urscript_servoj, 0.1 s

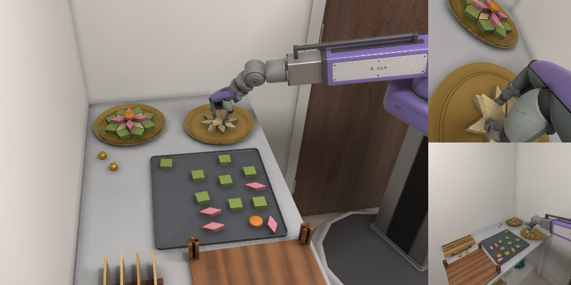R joints 37 78 82 -18 -45 31, 563 -415 883, 0 1 -100, 52 -85 0, 4, tips 15 29 121, 16 64 122, 7 32 72, -8 28 66, -17 31 57. Torso joints 696. Camera 1209 662 1753, -40 -68 -61, -87 49 2
servoj([0.6422, 1.3690, 0.082, -0.3107, -0.7836, 0.5344])
rq_move(244)
set_thumb([0.015, 0.029, 0.121])
set_index([0.016, 0.064, 0.122])
set_middle([0.007, 0.032, 0.072])
set_ring([-0.008, 0.028, 0.066])
set_little([-0.017, 0.031, 0.057])
set_torso([0.696])

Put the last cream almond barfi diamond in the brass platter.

servoj([0.7732, 1.3585, 0.073, -0.0800, -0.7170, 0.1322])
rq_move(255)
set_thumb([0.015, 0.035, 0.119])
set_index([0.016, 0.058, 0.121])
set_middle([0.007, 0.032, 0.071])
set_ring([-0.008, 0.028, 0.065])
set_little([-0.016, 0.031, 0.057])
